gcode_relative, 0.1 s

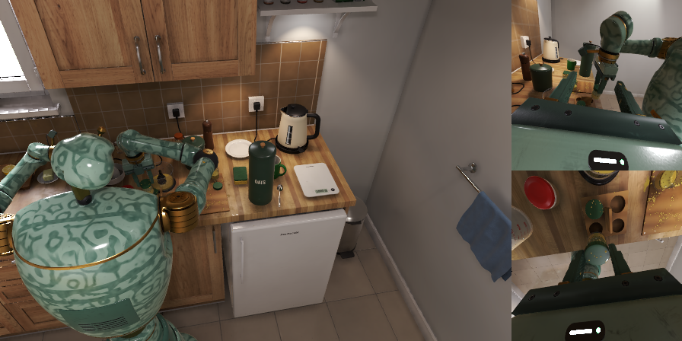R 425 -95 183, -2 -10 -100, 10 -99 9, 43. L 492 85 300, -17 -99 1, -99 17 1, 70. Base. Camera -711 -297 1215, 73 -16 -67, -20 -98 2

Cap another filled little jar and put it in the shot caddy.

T1 G91 G1 X0.1 Y-0.4 Z-7.4 A0.1 B1.1 C11.0 S33.2
